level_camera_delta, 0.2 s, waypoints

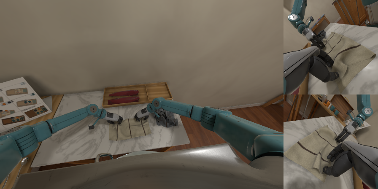R -1 686 288, -3 100 0, -99 -3 -12, 29, tips 15 23 124, 21 66 126, 4 66 125. L -187 686 262, 3 100 1, -99 3 -11, 29, tips 15 -22 124, 21 -66 125, 4 -67 125. Base. Camera 1542, 0 79 61, 100 0 0

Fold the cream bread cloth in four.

R505500501500500500515t500491500i500507500m500507500 L496501499500500499514t500508500i500493500m500493500 B500501500
